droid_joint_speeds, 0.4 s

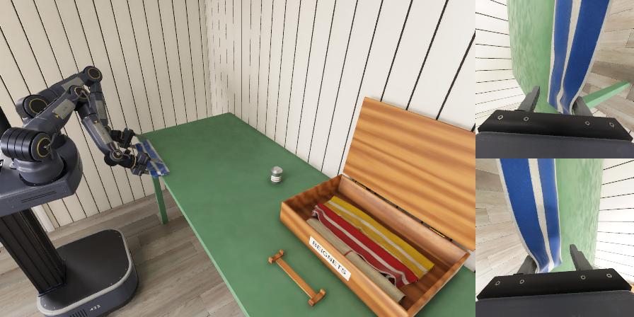R joints -56 98 -47 118 13 -51 -41, 500 -101 21, 82 1 -57, 57 1 82, 60. L joints 29 69 13 122 -2 -68 -128, 494 208 22, 82 1 -57, -57 -1 -82, 60. Torso joints 592. Base. Camera 298 -1263 794, 43 72 -55, 86 -51 -1

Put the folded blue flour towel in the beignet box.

[-0.01, 0.01, 0.01, 0.01, 0.02, -0.01, 0.00, 0.60, -0.01, 0.00, -0.01, 0.01, 0.02, -0.01, -0.01, 0.60, 0.000, 0.000, 0.000, 0.000]
